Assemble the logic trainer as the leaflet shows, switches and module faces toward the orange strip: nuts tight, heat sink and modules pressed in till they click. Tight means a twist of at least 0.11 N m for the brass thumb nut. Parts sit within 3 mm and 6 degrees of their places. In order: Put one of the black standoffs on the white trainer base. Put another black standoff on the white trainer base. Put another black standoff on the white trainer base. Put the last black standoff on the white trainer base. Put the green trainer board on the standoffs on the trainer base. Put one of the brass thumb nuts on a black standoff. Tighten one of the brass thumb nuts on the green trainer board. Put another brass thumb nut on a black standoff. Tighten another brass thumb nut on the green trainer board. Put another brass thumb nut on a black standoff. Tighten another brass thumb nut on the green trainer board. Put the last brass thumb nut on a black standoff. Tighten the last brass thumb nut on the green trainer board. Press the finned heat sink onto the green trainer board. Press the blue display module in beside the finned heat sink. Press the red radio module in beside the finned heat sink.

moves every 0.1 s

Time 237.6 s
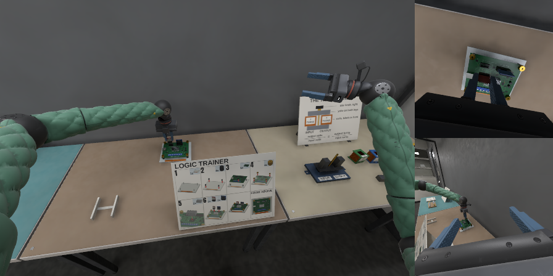C542 R597574411413507549546477585110e655641279 L444674433500600500600500508025e362582341

L500507499
L499502499
L499500498500501500500
hold
L499499499
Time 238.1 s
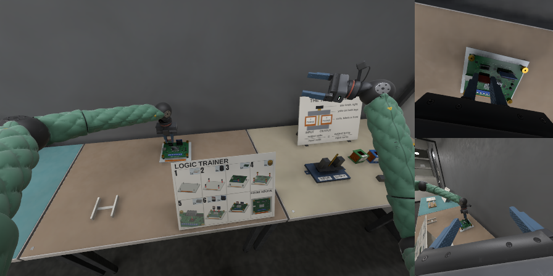C542 R597574411413507549546477585110e654641279 L444676433500600500600500507025e362583341

hold
hold
hold
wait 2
L499499503
L498500508
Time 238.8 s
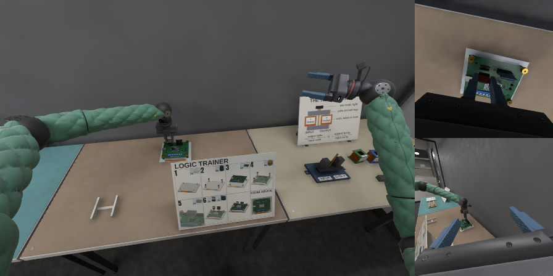C542 R597574411413507549546477585110e654641279 L444676434500600500600500507025e363583342

L498500508
L498500505500499500500
L500500502
L500501500
L499501499
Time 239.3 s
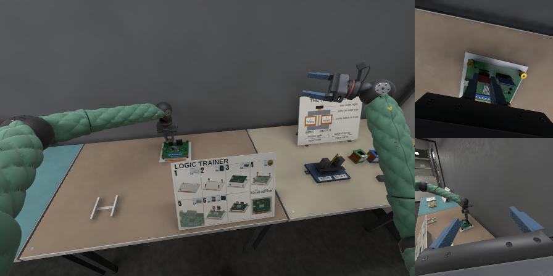C542 R597574410413507549546477585110e654641279 L443677436500600500600500508025e365584343

L499502499
L499503499
L499504499
L499505499
L499506499
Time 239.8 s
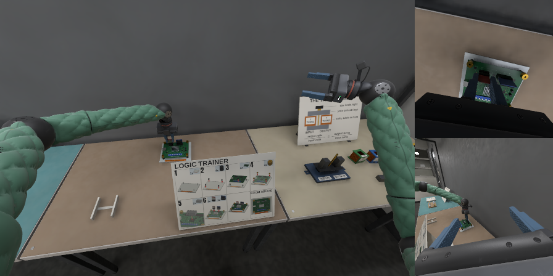C542 R597574411413507549546477585110e654641279 L443679436500600500600500508025e365585343

L499508499
L499508499e509506504
L499509499e509506504
L499508499e509504505
L499506499e508505504
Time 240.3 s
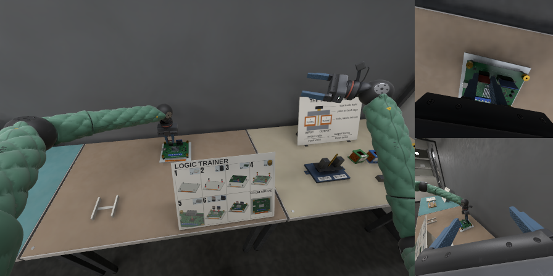C542 R597574411413507549546477585110e654641280 L443680437500600499600500508025e366585344

hold
hold
L499504499
L499502499
L499500499
L499498499
